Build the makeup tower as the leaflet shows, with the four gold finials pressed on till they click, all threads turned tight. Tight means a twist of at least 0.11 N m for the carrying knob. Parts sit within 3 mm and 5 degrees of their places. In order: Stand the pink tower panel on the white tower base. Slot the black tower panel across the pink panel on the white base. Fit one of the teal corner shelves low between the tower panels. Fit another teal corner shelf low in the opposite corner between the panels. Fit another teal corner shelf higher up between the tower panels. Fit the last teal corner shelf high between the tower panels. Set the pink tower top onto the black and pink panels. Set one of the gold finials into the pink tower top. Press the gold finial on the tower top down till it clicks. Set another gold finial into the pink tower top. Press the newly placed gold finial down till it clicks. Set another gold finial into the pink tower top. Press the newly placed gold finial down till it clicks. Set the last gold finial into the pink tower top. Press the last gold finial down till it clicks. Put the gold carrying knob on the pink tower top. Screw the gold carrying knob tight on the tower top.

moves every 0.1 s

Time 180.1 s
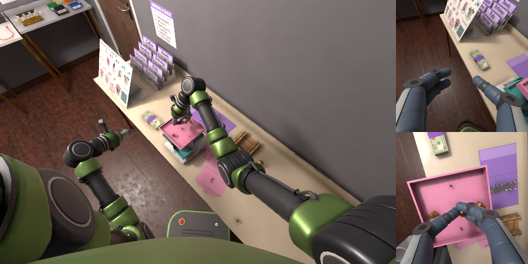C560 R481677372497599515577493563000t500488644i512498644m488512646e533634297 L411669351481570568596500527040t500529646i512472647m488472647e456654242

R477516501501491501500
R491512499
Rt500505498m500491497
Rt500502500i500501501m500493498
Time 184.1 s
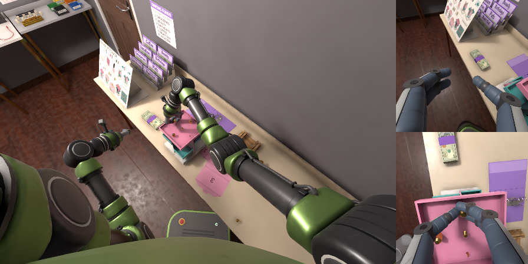C560 R472684378495599515572493569000t500488644i512497644m488512646e527625305 L411669351481570568596500527040t500529646i512472647m488472647e456654243

R501498498
Rt500506498i500499499m500489496
Rt500503499i500501500m500492497
R502500498t500502500i500502501m500493498
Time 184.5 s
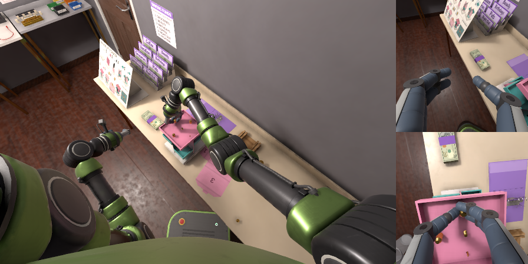C560 R472684378495599515572494569000t500488645i512498644m488512646e527625304 L411669350481570568596500527040t500529646i512472647m488472647e456654242

R502501498
R502502499t500503499
R501502499
hold
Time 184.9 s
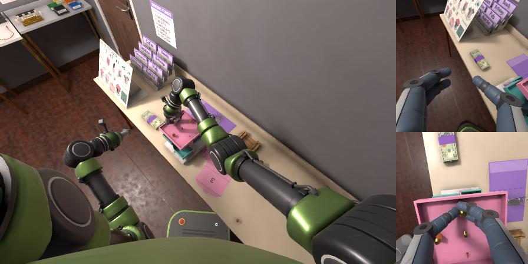C560 R472685378495599515572494569001t500487645i512499645m488512647e528625304 L411669350481570568596500527040t500529646i512472647m488472647e456654242

hold
hold
hold
hold
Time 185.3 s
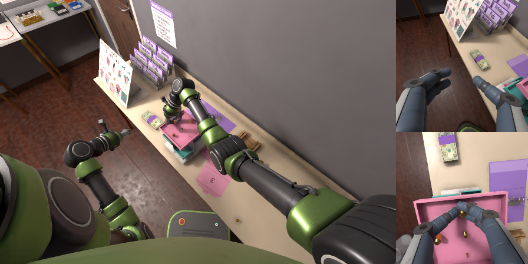C560 R472685378495599515572493569001t500487645i512499645m488512647e527625304 L411669350481570568596500527040t500529646i512472647m488472647e456654242

R501501499t500505498i500499500m500491497
R501502499t500506498i500498499m500492497
R501502499t500502499i500499499m500497499
Rt500499500i500501500m500501500
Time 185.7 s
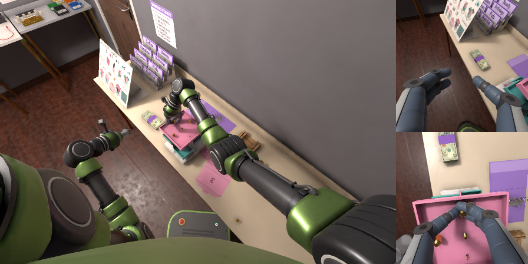C560 R472686378495599515572494569001t500487645i512498645m488512647e527625305 L411669350481570568596500527040t500529646i512472647m488472647e456654242

Rt500497500i500503500m500502500
Rt500496500i500505501m500503500
Rt500495500i500506501m500504500
Rt500492500i500521501m500509499
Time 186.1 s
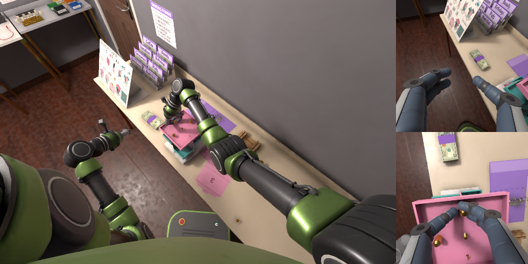C560 R472686378495599515572494569010t500483645i512503645m488516647e527625305 L411669351481570568596500527040t500529646i512472647m488472647e456654242

Rt500496500i500524501m500510499
Ri500518501m500505500
Ri500506501m500500501
R501498499499500500500m500497500
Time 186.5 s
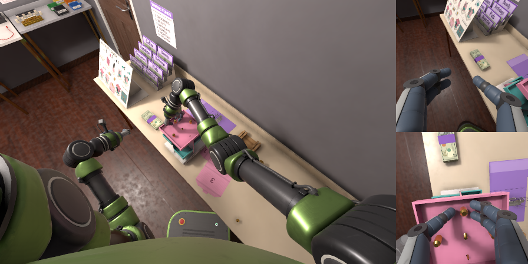C560 R472686378495599515572494569026t500479645i512522646m488522647e527625305 L411669351481570568596500527040t500529646i512472647m488472647e456654242

R501493499495500498500i500498500
R501487500491500496500
R504484503488500496500i500499500
R508485506489500496500
